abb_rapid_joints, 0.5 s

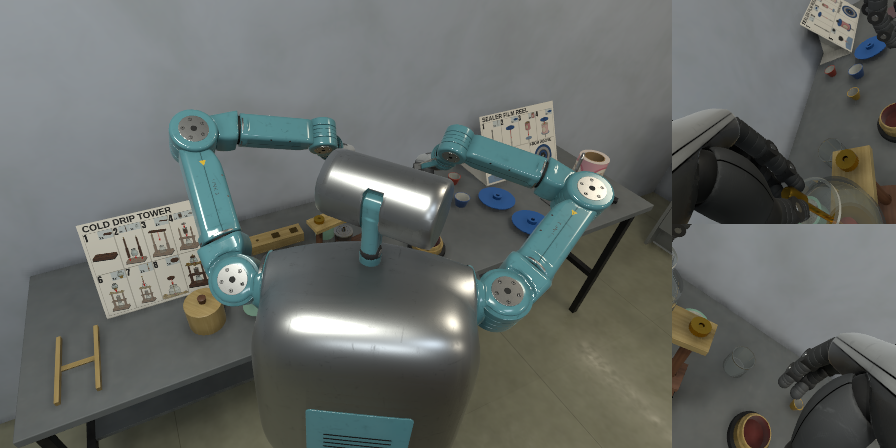R joints 115 44 -88 115 78 -78 58, 483 -140 423, 0 -2 -100, 97 25 -1, 75, tips 15 2 124, 21 91 126, 4 91 125. L joints 136 30 -114 111 85 -57 70, 494 72 432, 6 -4 -100, -96 26 -6, 5, tips 15 -35 124, 22 -56 126, 4 -54 125. Torso joints 352. Base. Camera -472 20 1104, 75 6 -65, 9 -100 2
T_ROB_R: MoveAbsJ [114.7,44.3,-88.2,114.6,78.0,-78.4,57.8], vmax, fine, tool0;
T_ROB_R: g_MoveTo 74.5;
T_ROB_R: Set_thumb [14.9,1.8,124.5];
T_ROB_R: Set_index [21.5,91.4,125.5];
T_ROB_R: Set_middle [3.9,91.2,125.4];
T_ROB_L: MoveAbsJ [136.4,30.5,-114.2,110.9,84.5,-57.0,69.6], vmax, fine, tool0;
T_ROB_L: g_MoveTo 4.6;
T_ROB_L: Set_thumb [15.1,-35.2,124.5];
T_ROB_L: Set_index [22.2,-55.7,125.9];
T_ROB_L: Set_middle [3.7,-53.9,125.0];
Set_torso [352.2];
Set_base [0.0,0.0,0.0];

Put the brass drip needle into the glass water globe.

T_ROB_R: MoveAbsJ [114.7,44.4,-88.2,114.6,78.0,-78.5,57.8], vmax, fine, tool0;
T_ROB_R: Set_thumb [15.0,1.9,124.5];
T_ROB_R: Set_index [21.4,91.6,125.5];
T_ROB_R: Set_middle [3.9,91.4,125.4];
T_ROB_L: MoveAbsJ [137.3,30.6,-113.0,109.7,86.8,-58.3,67.6], vmax, fine, tool0;
T_ROB_L: g_MoveTo 22.1;
T_ROB_L: Set_thumb [14.7,-25.8,124.6];
T_ROB_L: Set_index [22.3,-67.4,125.3];
T_ROB_L: Set_middle [3.6,-65.8,125.0];
Set_base [0.1,-0.1,0.0];
